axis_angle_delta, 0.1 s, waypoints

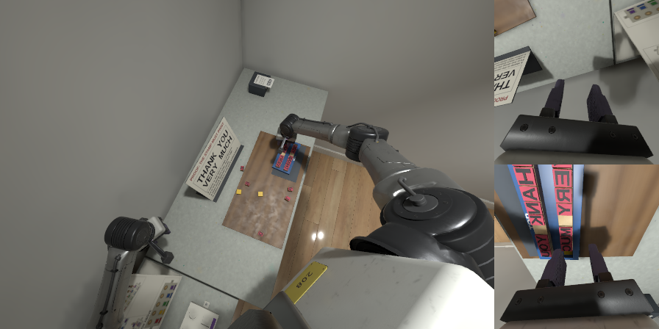R 438 -487 92, 0 -3 -100, 79 61 -1, 40. L 400 189 297, 0 0 -100, 0 100 0, 40. Base. Head -40 69. Camera 203 -36 965, 28 -23 -93, -64 -77 0

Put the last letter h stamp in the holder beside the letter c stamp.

right position: 1.5 8.3 0.0; rotation: 0.02 0.03 1.00 30.2
left position: 0.1 0.1 0.1
base: 0.0 -0.1 0.0
head: 0.4 0.0
